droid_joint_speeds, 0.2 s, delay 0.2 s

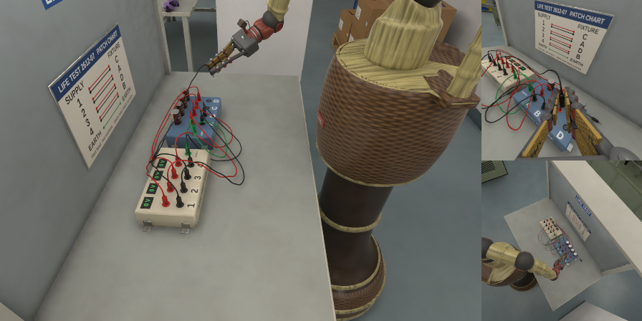R joints 57 21 68 72 92 60 6, 524 -311 222, 82 33 -47, 47 -85 23, 11. Torso joints 411. Base. Camera 522 748 730, -7 -73 -68, -100 9 0

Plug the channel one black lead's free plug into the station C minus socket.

[0.02, 0.51, 0.13, -0.29, 0.43, 0.51, -0.09, 1.00, 0.000, 0.000, 0.000, 0.00]
